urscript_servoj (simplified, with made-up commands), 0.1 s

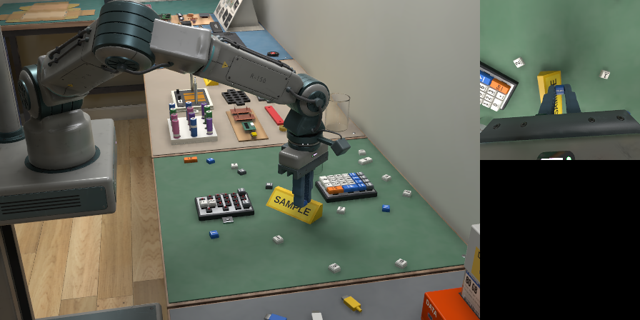R joints -115 -60 -119 95 -59 63 65, 552 -242 51, 0 0 -100, -76 -64 0, 16. Torso joints 478. Base. Camera 249 -1245 652, 15 88 -44, 98 -18 -2
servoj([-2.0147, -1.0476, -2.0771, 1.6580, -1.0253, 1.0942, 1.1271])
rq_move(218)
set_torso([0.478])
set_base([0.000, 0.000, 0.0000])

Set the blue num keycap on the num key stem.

servoj([-1.9276, -0.9991, -2.0043, 1.8900, -1.0803, 1.0484, 0.9481])
rq_move(232)
set_base([0.000, 0.000, -0.0002])
